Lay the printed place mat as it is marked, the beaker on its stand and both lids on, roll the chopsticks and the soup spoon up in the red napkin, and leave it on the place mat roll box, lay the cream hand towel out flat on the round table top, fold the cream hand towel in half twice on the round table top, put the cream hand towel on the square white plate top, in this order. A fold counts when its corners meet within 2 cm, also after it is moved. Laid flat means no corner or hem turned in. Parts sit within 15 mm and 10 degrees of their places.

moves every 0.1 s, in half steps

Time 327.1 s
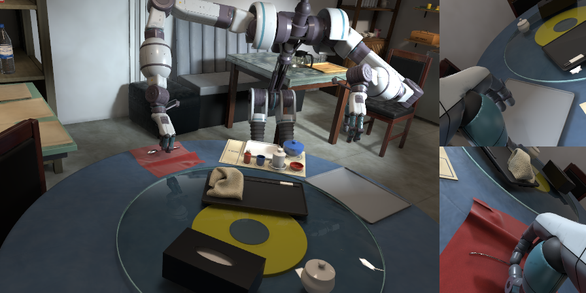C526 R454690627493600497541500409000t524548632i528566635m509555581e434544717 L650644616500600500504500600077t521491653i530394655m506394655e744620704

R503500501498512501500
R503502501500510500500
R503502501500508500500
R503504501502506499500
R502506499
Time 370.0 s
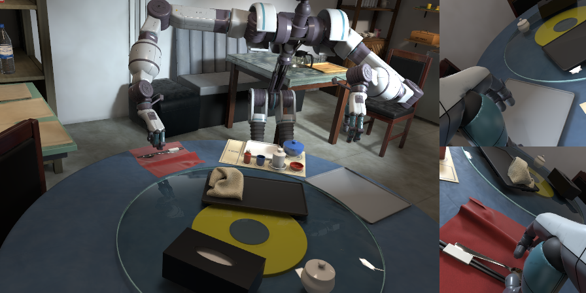C526 R443683625500600500553500415017t524532633i525585635m509554593e430559733 L650644616500600500504500600077t521491653i530394655m506394655e744621703

R451438498500506500500
R448436498500506500500
R445436500500506500500
R447436499500506500500
R450438500500506500500
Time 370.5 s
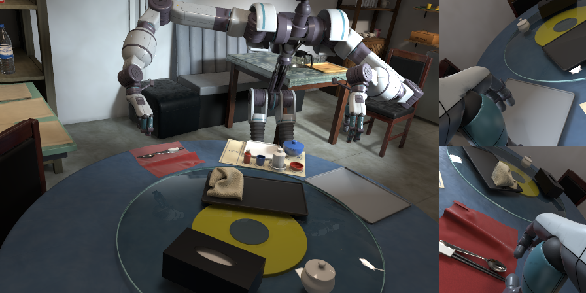C526 R430667625500600499549500413017t524532633i525585635m509554593e430553740 L650644616500600500504500600077t521491653i530394655m506394655e744621703

R452442500500506500500
R462454501502506499500
R475468498
R487486499
hold
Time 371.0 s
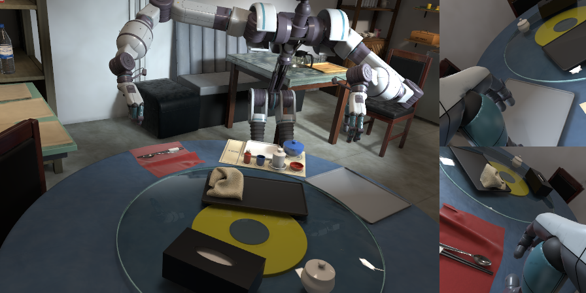C526 R422657625500600500546500411017t524532633i525585635m509554593e431551743 L650644616500600500504500600077t521491653i530394655m506394655e744621703

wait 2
Rt500500501i500501501
Rt501494508i499509511m499501512
Rt501482518i500526519m498510535
Rt501468519i502533516m497543555
Rt498463509i504528506m498570545
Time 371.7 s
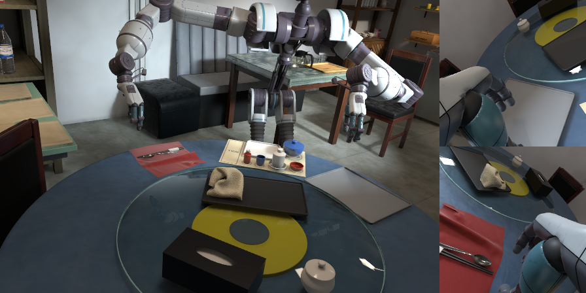C526 R422657625500600500546500411055t525513651i525611655m506566632e431551743 L650644616500600500504500600077t521491653i530394655m506394655e744621703

Rt497474501i505518499m499562523
Rt497487498m501532505
Rm500512500
hold
Rm500503499
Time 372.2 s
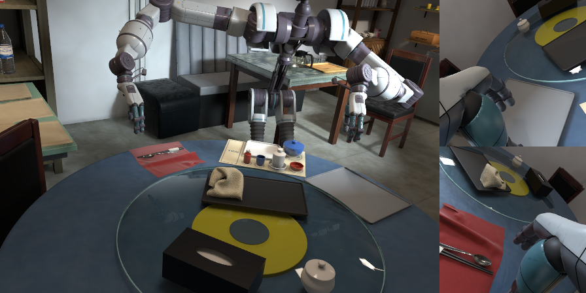C526 R422657625500600500546500411119t522487652i530629654m506629655e431551743 L650644616500600500504500600077t521491653i530394655m506394655e744621703

R502500499 B500499500
R504500499 B499497501
R507500500 B498496501
R508502502 B498495501
R509500503500502500500 B498493501
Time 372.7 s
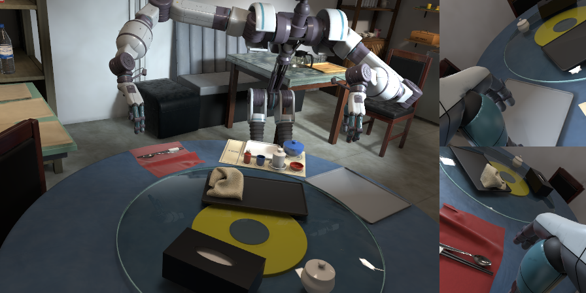C526 R422657625500600500546500411119t522487652i530629654m506630654e429551743 L649644616500600500504500600077t521491653i530394655m506394655e743621704

R513500501 B497492502
R514500500 B496490503
R517502503 B496489503
R518500505 B496488503
R519502504500502500500 B496488503
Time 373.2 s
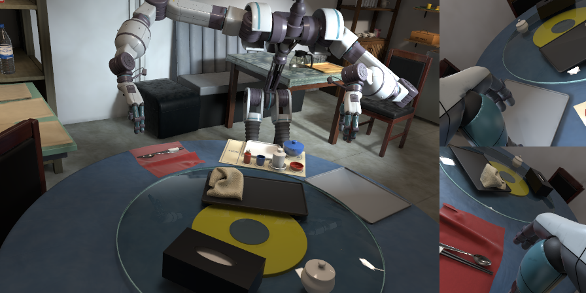C526 R422657625500600500546500411119t522486652i530629654m506630654e424549743 L645644618500600500503500600077t521491653i530394655m506394655e738621706

R523500502 B495487503
R523498502 B495486503
R524498504 B494485503
R524500504499502498500 B494484504
R527502504 B494483504
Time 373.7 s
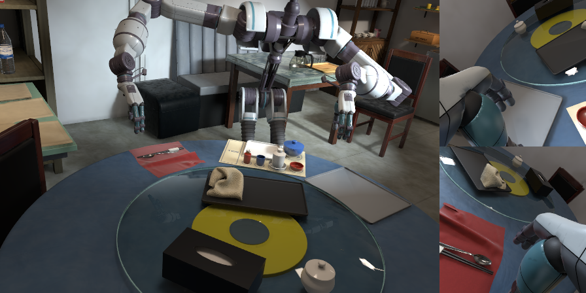C526 R422657625500600500546500411119t522486652i530629654m506630654e417547744 L639644620500600500502500600077t521491653i530394655m506394655e731621709

R528502503500502500500 B494483504
R527500501 B494483504
R528500503500502500500 B494483504
R527500504 B494483504
R527500504 B494484504
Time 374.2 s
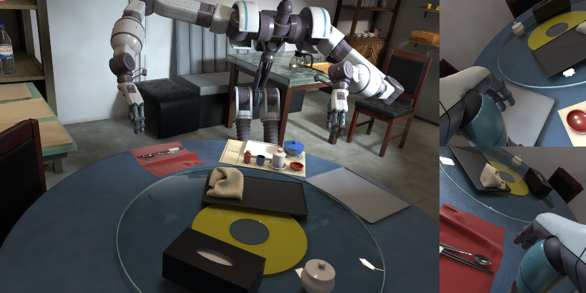C526 R422657625500600500546500411119t522486652i530629654m506630654e409545743 L632644622500600500500500600077t521491653i530394655m506394655e723621713

R527498504500502500500 B494484504
R527500504 B494484504
R525500502 B494484504
R523500502e498500501 B495485504
R523500502500502500500 B495486503
